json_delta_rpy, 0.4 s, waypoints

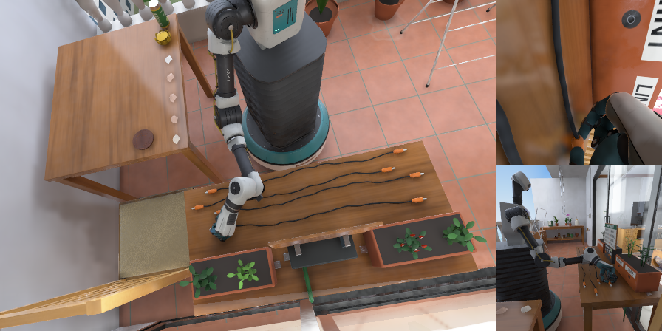R 513 -559 5, -27 -72 -64, 93 -36 0, 2, tips 18 34 107, 18 59 108, 6 43 68, -10 40 60, -21 40 54. Base. Camera 748 -345 1020, -36 1 -93, 46 87 -17

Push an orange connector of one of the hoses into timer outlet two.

{"arm": {"position": {"x": 1.5, "y": 7.5, "z": 52.8}, "rotation": {"roll": -0.3, "pitch": 0.7, "yaw": 5.4}, "grip": 0.00, "thumb": {"thumb_x": 3.1, "thumb_y": 26.0, "thumb_z": -19.0}, "index": {"index_x": 5.5, "index_y": -25.5, "index_z": -20.0}, "middle": {"middle_x": 0.0, "middle_y": 0.0, "middle_z": -3.5}, "ring": {"ring_x": 0.0, "ring_y": 1.0, "ring_z": -2.5}, "little": {"little_x": 0.0, "little_y": 0.6, "little_z": -1.8}}}
